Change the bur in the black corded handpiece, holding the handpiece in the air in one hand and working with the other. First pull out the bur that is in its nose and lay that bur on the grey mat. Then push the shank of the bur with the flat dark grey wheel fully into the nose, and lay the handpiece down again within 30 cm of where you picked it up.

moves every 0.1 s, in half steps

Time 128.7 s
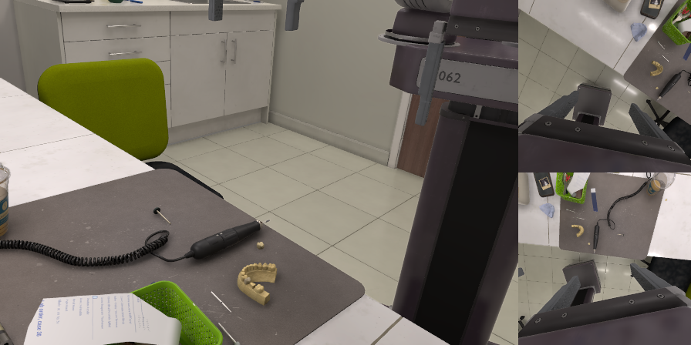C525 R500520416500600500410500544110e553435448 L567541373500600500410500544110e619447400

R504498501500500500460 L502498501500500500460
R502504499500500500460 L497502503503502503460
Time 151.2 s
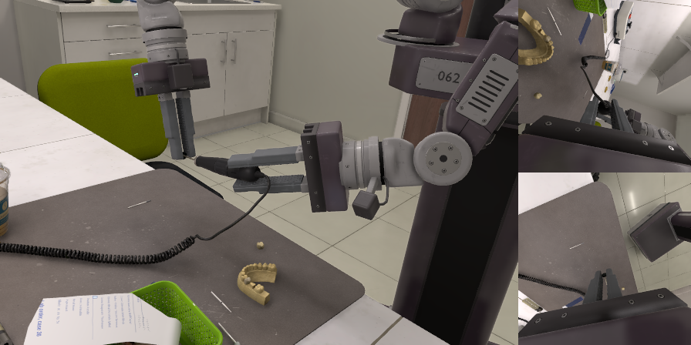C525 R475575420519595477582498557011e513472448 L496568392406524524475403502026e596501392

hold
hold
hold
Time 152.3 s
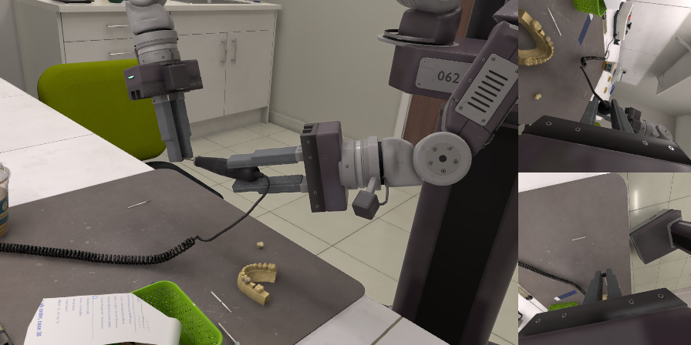C525 R475575417524594474572501570011e511478448 L496568392406524523475403502026e596501392

R511494491500500500500
R511496491
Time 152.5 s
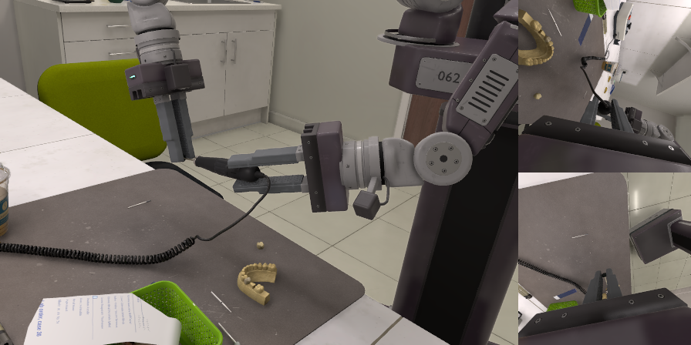C525 R475575416524594474572500570011e512477447 L496568392406524523475403502026e596501392

R511496493
R512496493
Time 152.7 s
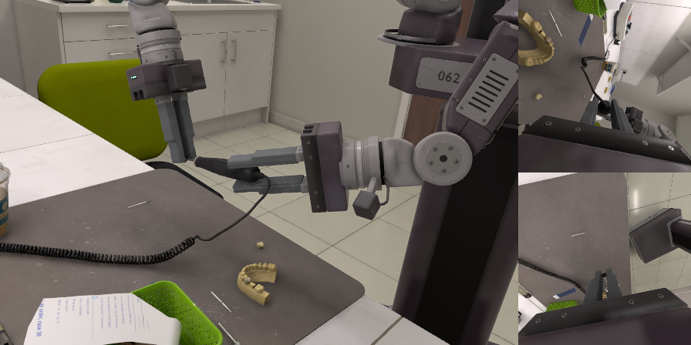C525 R476575415525593474572500570011e512477447 L496568392406525523475403502026e596500392

R512496493
R511496493
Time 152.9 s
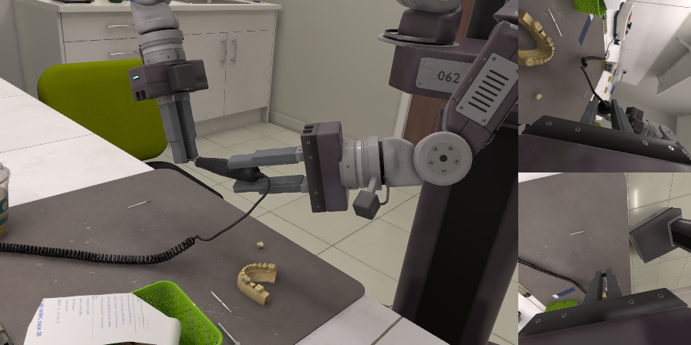C525 R477574415524593474572500570011e512476446 L496568392406525523475403502026e596500392

R511494493
R511494493
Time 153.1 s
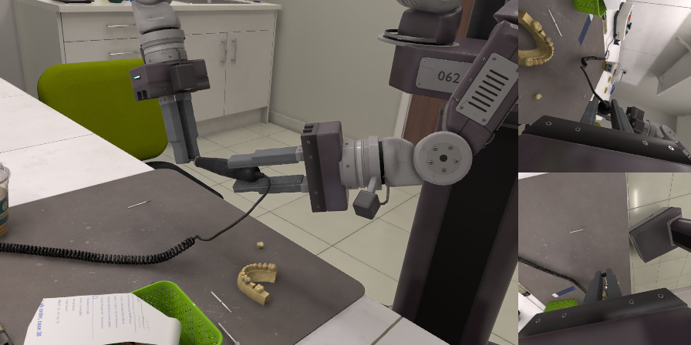C525 R478574414524594474572500570011e513475446 L496568392406525523475403502026e596500392

R511496493
hold
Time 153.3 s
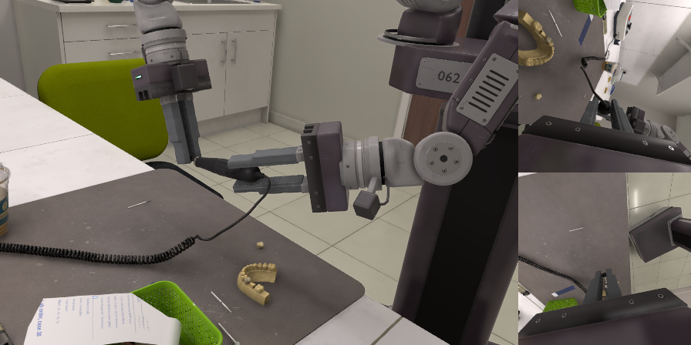C525 R478574413524594475572500570011e513474445 L496568392406525523475403502026e596500392

R507496498
hold
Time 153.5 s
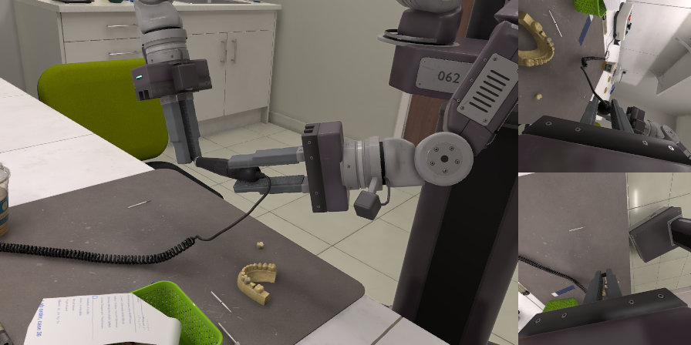C525 R478574413524594475572500570011e513474445 L496568392406525523475403502026e596500392

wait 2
R504498501
R501500502498500499529
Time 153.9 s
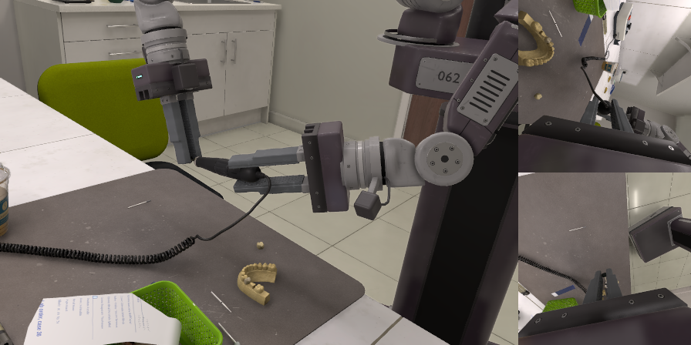C525 R479574413524594475572500570011e513474445 L496568392406525523475403502026e596500392

hold
R502498501500500500500
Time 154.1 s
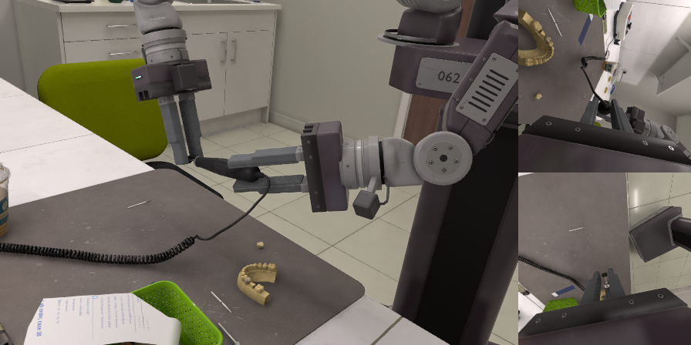C525 R478574413524593474572501570034e513474445 L496568392406525523475403502026e596500392

hold
hold
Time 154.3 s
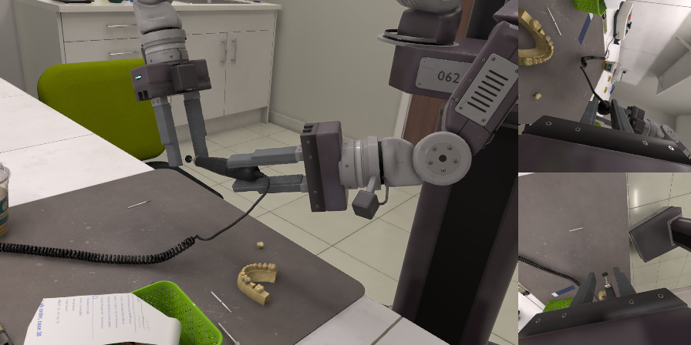C525 R478574413524594474572500570040e513475445 L496568392406524523475403502026e596501392

R510496495499500504500
R519494485497502510500
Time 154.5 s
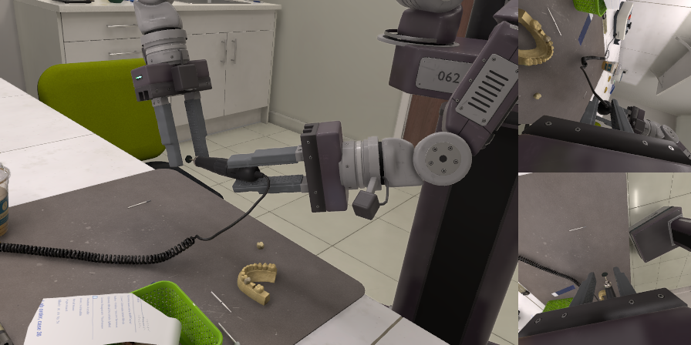C525 R479574413524594474572501570040e514474445 L496568392406524523475403502026e596501392

R534490469495504517500
R547488454494504525500
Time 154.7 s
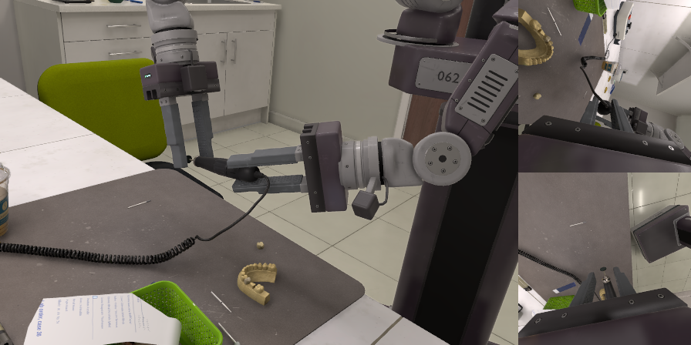C525 R482574409518594472573507569040e517468444 L496568392406524523475403502026e596501392

R553486447493504531500
R555486448493506531500
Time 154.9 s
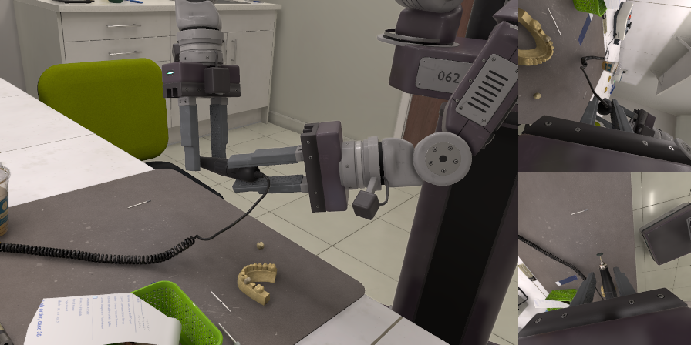C525 R487572403506595469572517567040e523460441 L496568392406524523475403502026e596501392

R542490463495506524500
R527492479498504514500
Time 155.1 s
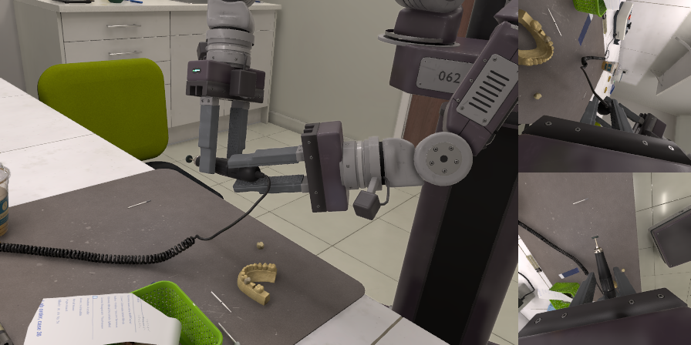C525 R492571399496595468572525565040e528455438 L496568392406524523475403502026e596501392

R513496491
hold
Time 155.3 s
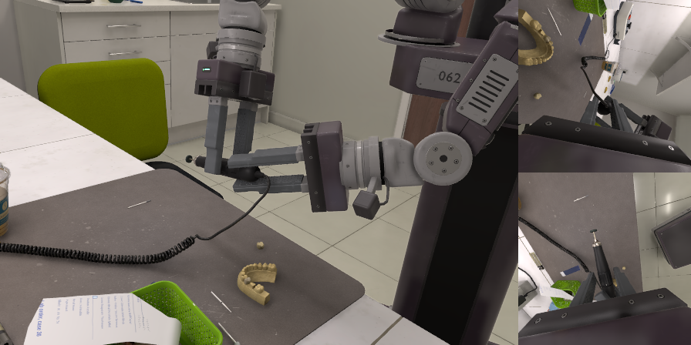C525 R493571398494594468572527564040e530454437 L496568392406524523475403502026e596501392

hold
hold
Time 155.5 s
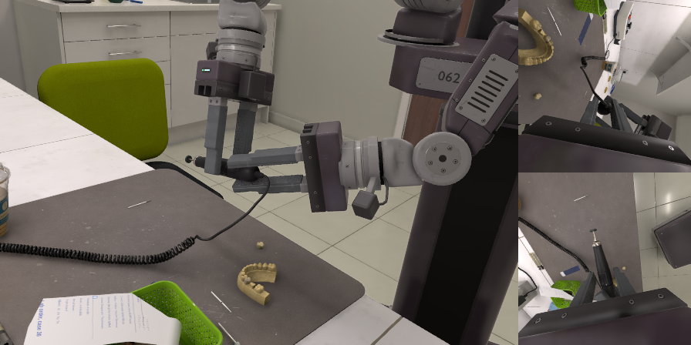C525 R493571398494594467572527564040e530454437 L496568392406525523475403502026e596501392

hold
R504498501499500502460
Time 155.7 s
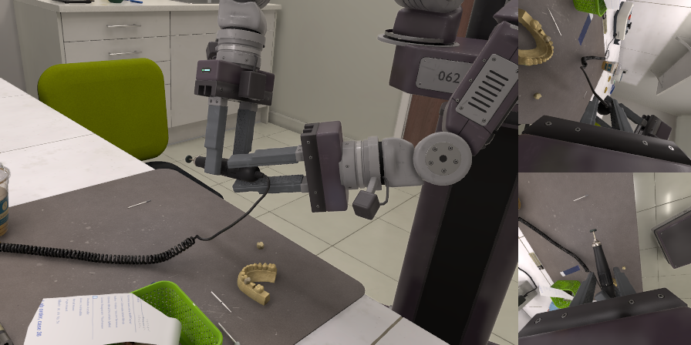C525 R493571398494594467572527564040e530454437 L496568392406524523475403502026e596501392

hold
hold
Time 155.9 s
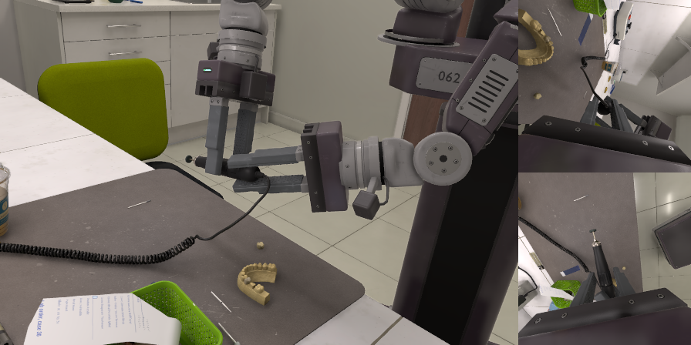C525 R493571398493594467571527564026e530454437 L496568392406524523475403502026e596501392

hold
hold
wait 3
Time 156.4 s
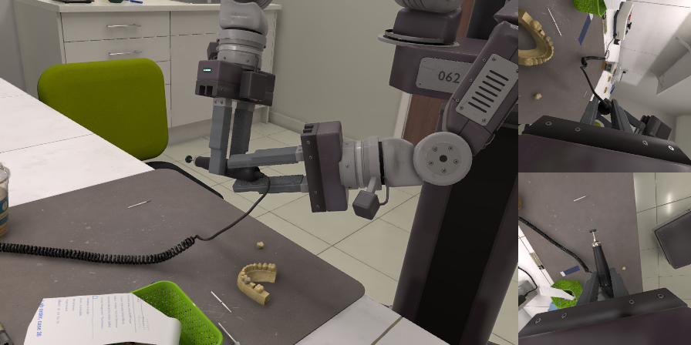C525 R493571398493594467571527564026e530454437 L496568392406524523475403502026e596501392

R504496499504498495500 L504496501496500507500
R504496499507496490500 L502496501490502512500
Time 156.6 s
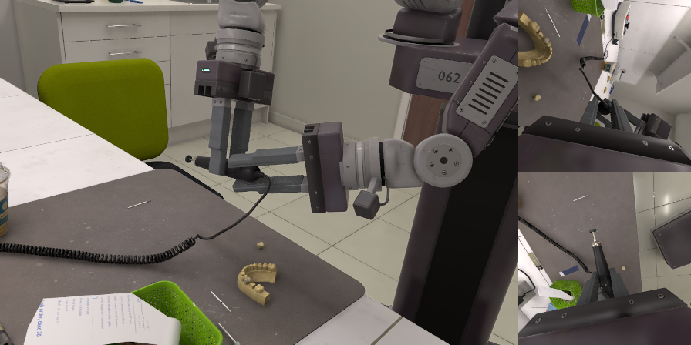C525 R494571398496595470571524566026e530454437 L496568392405522522478403505026e596501392

R504498499513496483500 L501496502482506520500
R506498500521494477500 L501494502476508526500
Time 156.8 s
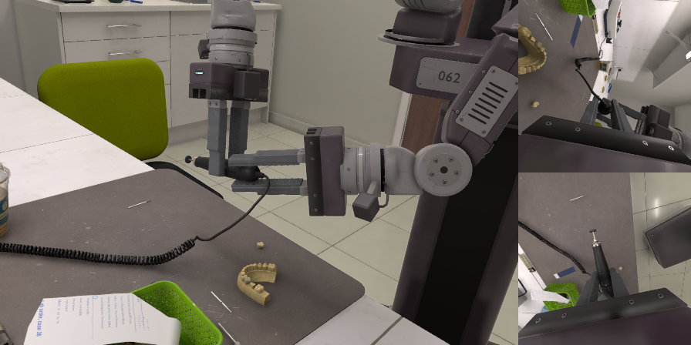C525 R494571398503597476571515569026e529456436 L496568392404517523486402513026e596504392

R508498502524494474500 L503494503472510529500
R507498504524494474500 L503492505472510529500
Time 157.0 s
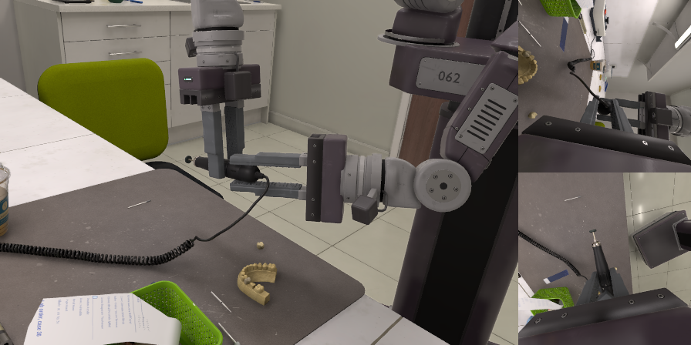C525 R494571398513598486570501571026e527460433 L496567392404510525496403524026e597508392

R507496504524492474500 L503492505472510531500
R508496502524492474500 L503492503472508529500
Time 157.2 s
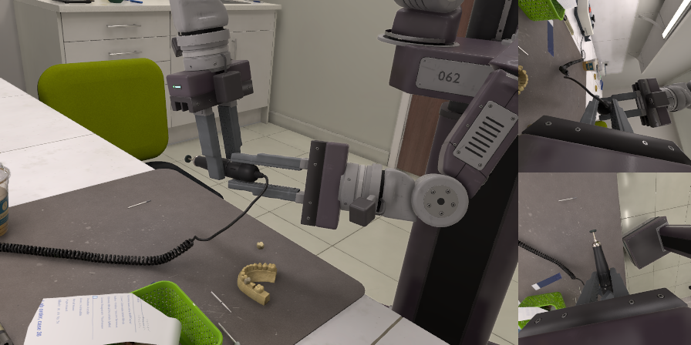C525 R494571398522597496568487572026e524466430 L496567392404502527508406534026e598514391

R508498502518494480500 L503494503479508523500
R506496502510496486500 L504496501487506515500
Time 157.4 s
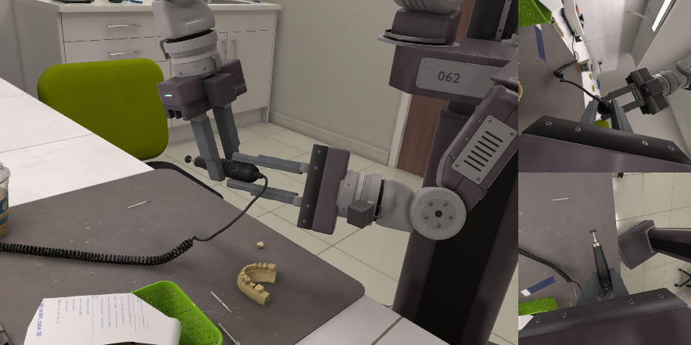C525 R494571398528596502566479572026e522473427 L496567392404497529515410540026e600520391

R508496502504498493500 L504496501493502508500
L505494504
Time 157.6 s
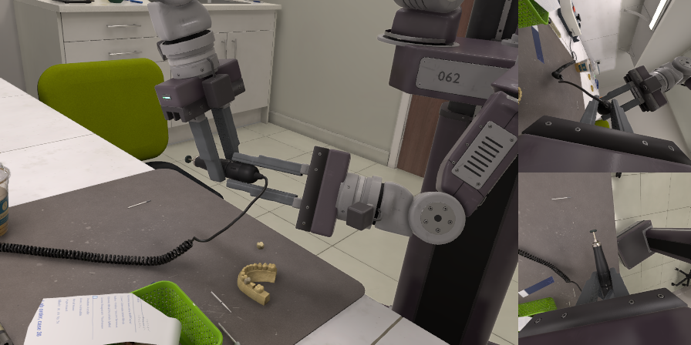C525 R494571399530595503565477572026e521475427 L496566392405496530517410541026e600523391

hold
hold
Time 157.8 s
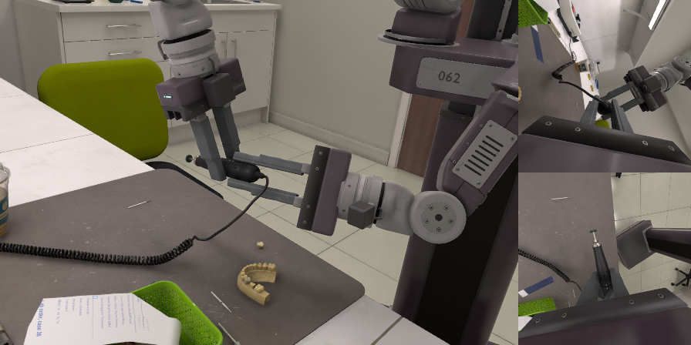C525 R494571399530595503565477572026e521475427 L496566392405496530517410541026e600522391

hold
L502496501499500502518
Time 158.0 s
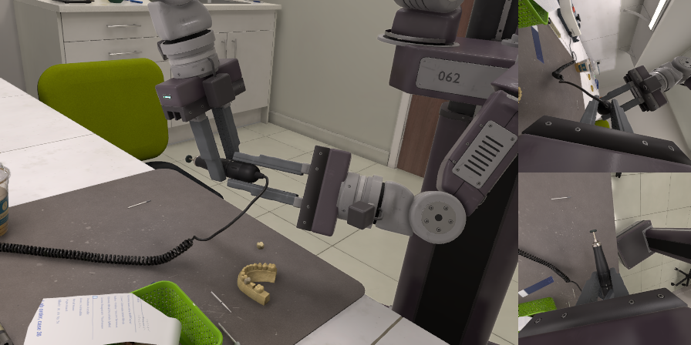C525 R494571399530595503565477572026e521475427 L496566392405496530517410541026e600522391

hold
hold
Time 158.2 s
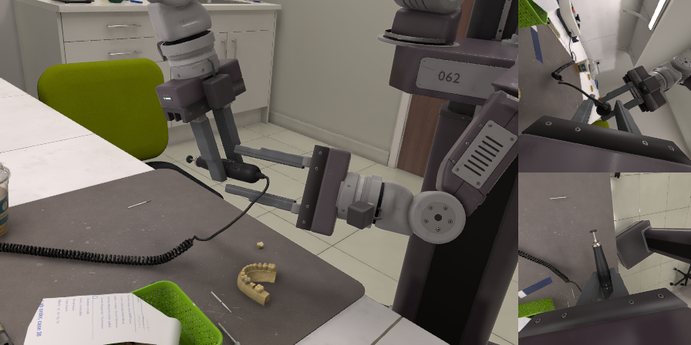C525 R495571399531595504565476572026e521475427 L496566392405495530517410541044e600523391

hold
R502496501 L506498502
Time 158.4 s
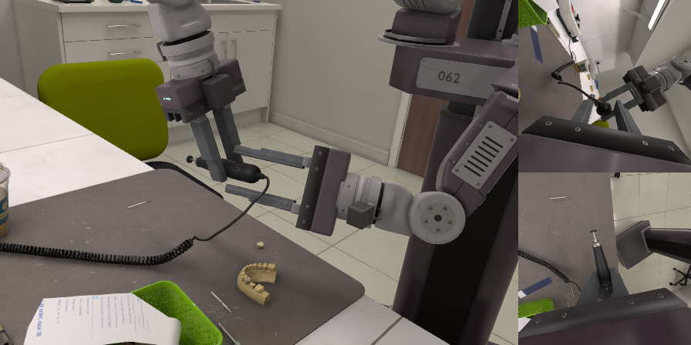C525 R495571399531595504565476572026e521476427 L496566392405495530517411541044e600523391

L522500496
L545500488
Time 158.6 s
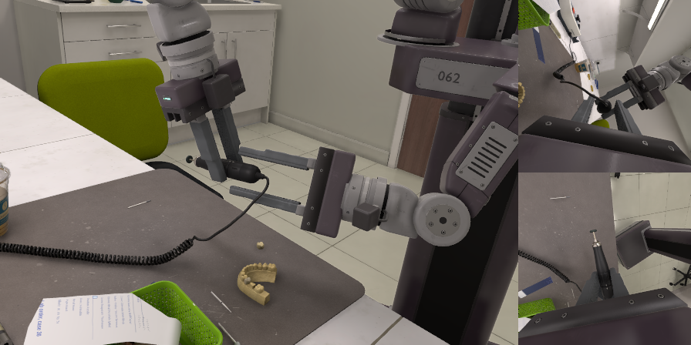C525 R494571399531595504565476572026e521476427 L499567391405495530517411541044e600522391

R501500504499500502500 L573500478
R497506511500500506500 L587500474
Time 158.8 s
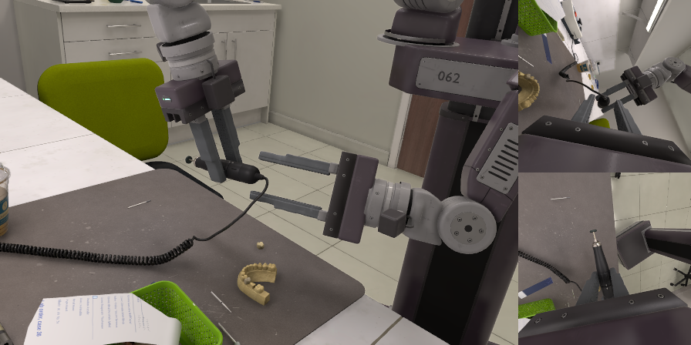C525 R494572399530595504565477572026e521476427 L507567389404495529517411541044e601517387

R484526533498500512500 L564498482
R472546552496502522500 L529498494
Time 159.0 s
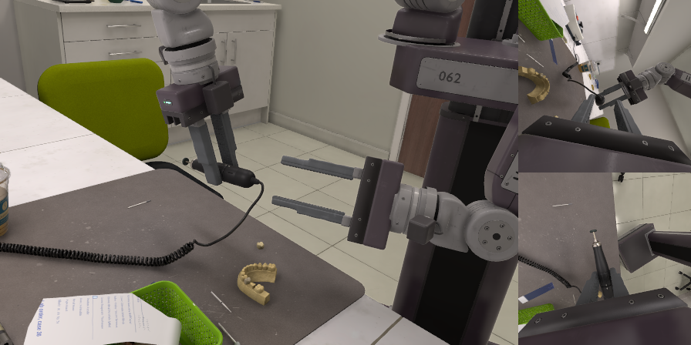C525 R492576403525597503566481572026e521474428 L512567387404495529517411541044e602514383

R460562570496502528500 L508498500
R456566577497502532500
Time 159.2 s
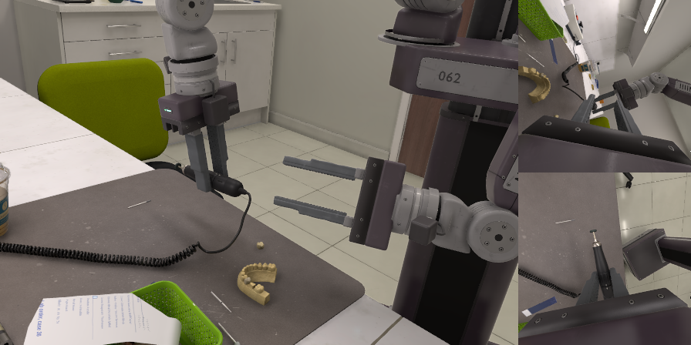C525 R487583411514599501569490572026e520473431 L512567387405495530517411541044e602514383

R464560566496502528500
R472550550498502520500
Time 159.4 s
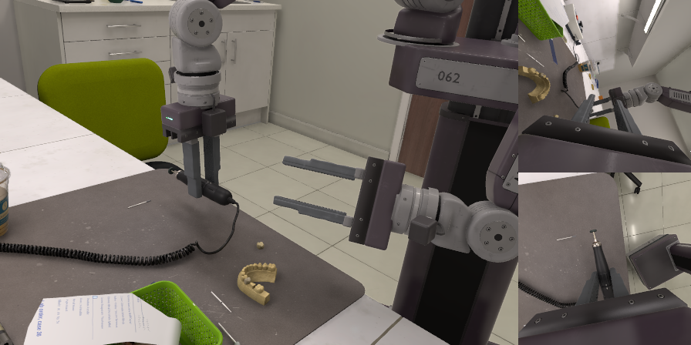C525 R483590417505600499570497572026e518472435 L512567387405495530517411541044e602514383

R485540529500500513500
R495532511500500506500
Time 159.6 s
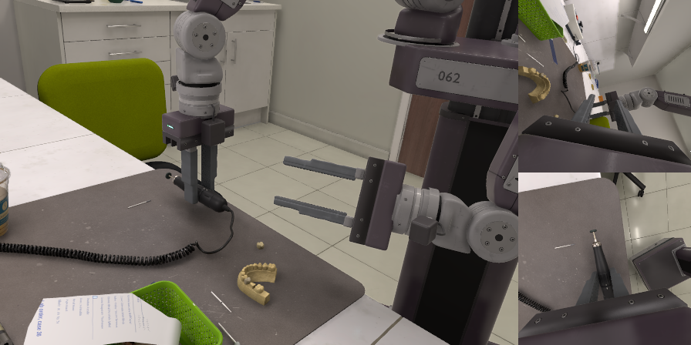C525 R482594420501600499570500572026e516475436 L513567387405495530517411541044e603514383

R501522502
R502514501
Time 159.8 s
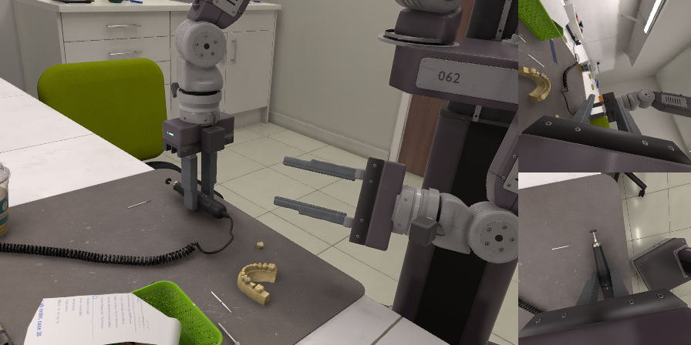C525 R482597420501600499570500571026e516477436 L513567387405495530517411541044e603514383

R502506501
hold
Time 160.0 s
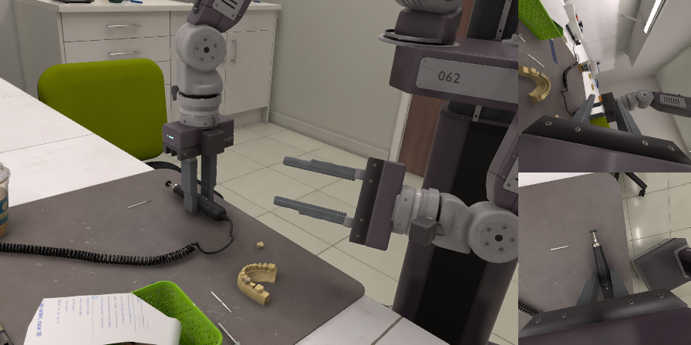C525 R481598420501600499570500571026e515478436 L513567387405495530517411541044e603514383

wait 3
R502496501500500500515
hold
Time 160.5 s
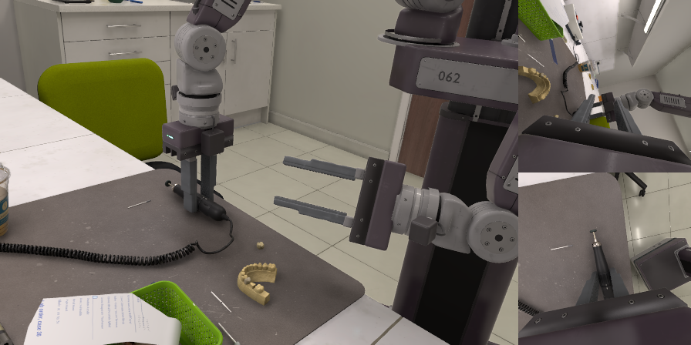C525 R481598420501600499570500571027e515478436 L513567387405495530517411541044e603514383

R504496501
hold
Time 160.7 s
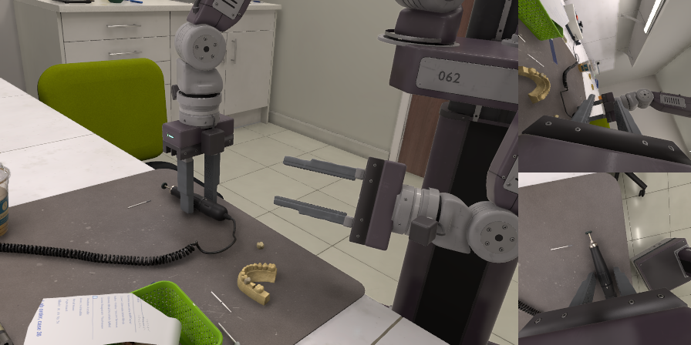C525 R482597420501600499570500571041e515478436 L513567387405495530517411541044e603514383

R502492501
R502480501
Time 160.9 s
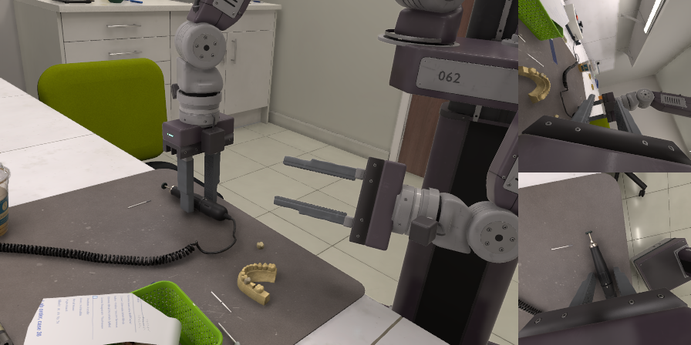C525 R481597420501600499570500571041e516477436 L513567387405495530517411541044e603514383

R502456501
R502428501
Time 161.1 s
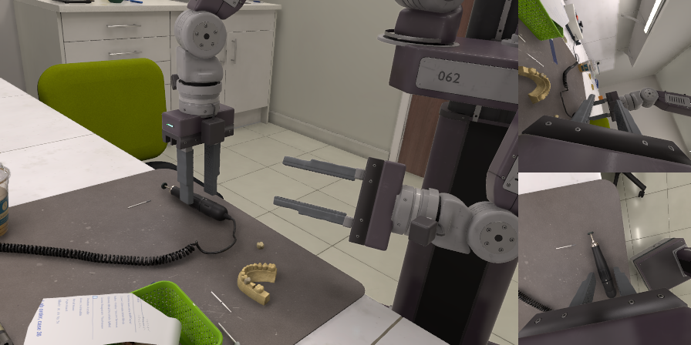C525 R481591420501600499570500571041e517474436 L512567387405495530517411541044e603514383

R503424503
R503446503
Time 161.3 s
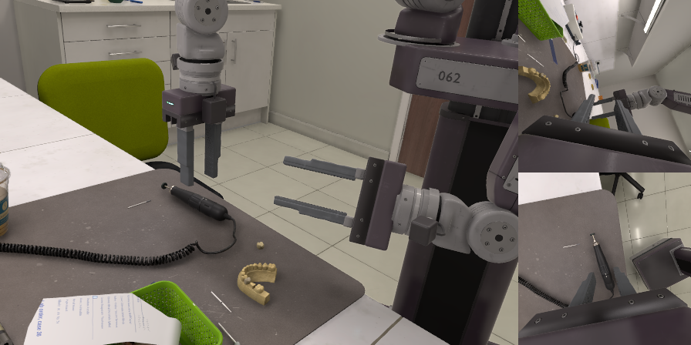C525 R482583420501600499570500571041e519468437 L513567387405495530518411541044e603514383

R502472501
R502488501
